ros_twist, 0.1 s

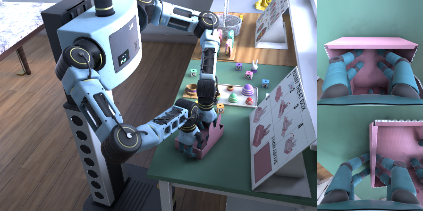R 375 -56 764, 7 6 -100, 25 97 8, 2, tips 19 -6 130, 19 12 128, -19 12 130, -19 -7 127. L 390 82 757, 0 -1 -100, 97 -26 0, 31, tips 19 23 131, 19 -24 131, -19 -24 131, -19 24 131. Base. Camera 646 -874 1648, -35 72 -60, 92 39 -7

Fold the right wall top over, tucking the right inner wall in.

right_twist: {linear: {x: -0.004, y: -0.007, z: 0.002}, angular: {x: 0.00, y: 0.00, z: 0.00}}
right_gripper: {position: 0.000}
right_thumb: {thumb_x: 0.000, thumb_y: -0.010, thumb_z: 0.006}
right_index: {index_x: 0.000, index_y: 0.000, index_z: 0.000}
right_middle: {middle_x: 0.000, middle_y: 0.000, middle_z: 0.000}
right_ring: {ring_x: 0.000, ring_y: 0.000, ring_z: 0.000}
left_twist: {linear: {x: 0.000, y: 0.000, z: 0.000}, angular: {x: 0.00, y: 0.00, z: 0.00}}
left_gripper: {position: 0.035}
left_thumb: {thumb_x: 0.000, thumb_y: 0.000, thumb_z: 0.000}
left_index: {index_x: 0.000, index_y: 0.000, index_z: 0.000}
left_middle: {middle_x: 0.000, middle_y: 0.000, middle_z: 0.000}
left_ring: {ring_x: 0.000, ring_y: 0.000, ring_z: 0.000}
cmd_vel: {linear: {x: 0.000, y: 0.000}, angular: {z: 0.00}}
